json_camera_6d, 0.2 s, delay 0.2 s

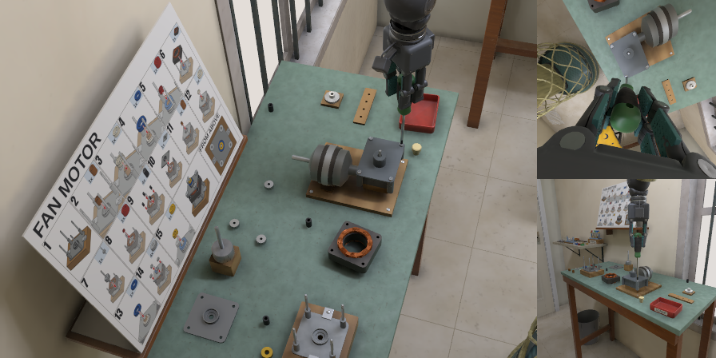R 261 -170 1377, 11 59 80, -46 -68 57, 31. Camera 1278, -9 -59 -80
{"arm": {"position": [0.261, -0.170, 1.377], "rotation": [-0.878, 0.437, -0.195, -0.465, -0.681, 0.565], "gripper": 0.031}}

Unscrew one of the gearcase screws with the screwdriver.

{"arm": {"position": [0.261, -0.174, 1.375], "rotation": [-0.955, -0.156, 0.252, 0.274, -0.789, 0.550], "gripper": 0.020}}
